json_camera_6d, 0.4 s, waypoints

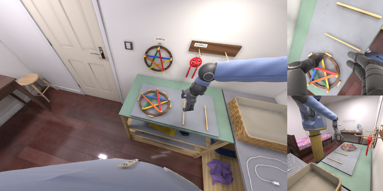R 315 54 831, 5 38 92, 11 92 -38, 72, tips 0 -48 177, 15 46 178, -15 47 178. Base. Camera 886, 0 -62 -78
{"arm": {"position": [0.315, 0.054, 0.831], "rotation": [0.992, -0.122, -0.004, 0.112, 0.917, -0.384], "gripper": 0.072, "thumb": [0.000, -0.048, 0.177], "index": [0.015, 0.046, 0.178], "middle": [-0.015, 0.047, 0.178]}, "base": [0.000, 0.000, 0.000]}

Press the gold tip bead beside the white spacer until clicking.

{"done": true}
